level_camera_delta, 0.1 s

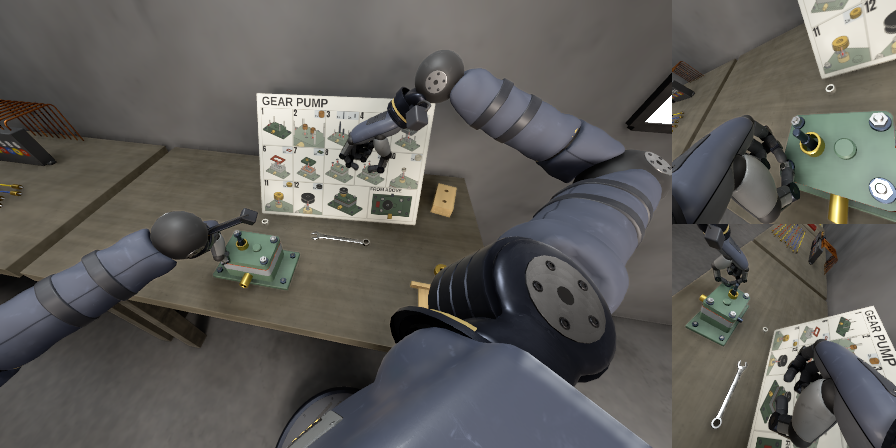R 62 319 448, 0 100 0, -95 0 31, 9, tips 18 30 106, 18 64 108, 6 43 74, -10 40 66, -21 39 60. L -271 471 325, 0 100 0, 47 0 -88, 3, tips 21 -33 107, 18 -58 109, 7 -45 62, -10 -43 56, -22 -42 51. Base. Head -42 48. Camera 1417, 0 74 67, 100 0 0

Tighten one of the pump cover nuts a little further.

R500500500t500499500i501500500m500500500r500500500l500500500 L500502500500492500497t499474482i506525479m500500500r500500500l500500500 B500500500
